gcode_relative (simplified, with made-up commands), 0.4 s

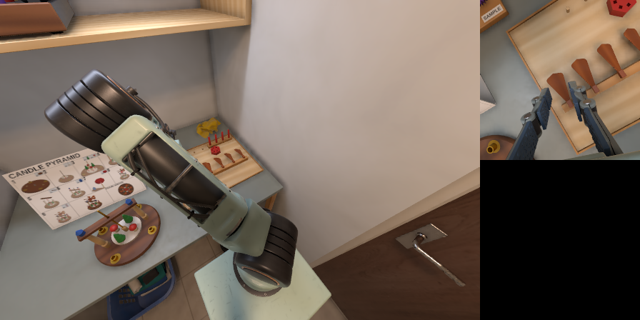R 608 75 158, 30 -8 -95, -28 -96 -1, 34. Base. Camera -13 93 789, 56 -36 -74, -53 -85 0

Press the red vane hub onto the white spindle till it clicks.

G91 G1 X40.2 Y-81.1 Z-24.3 A0.4 B0.9 C-0.5 S73.7
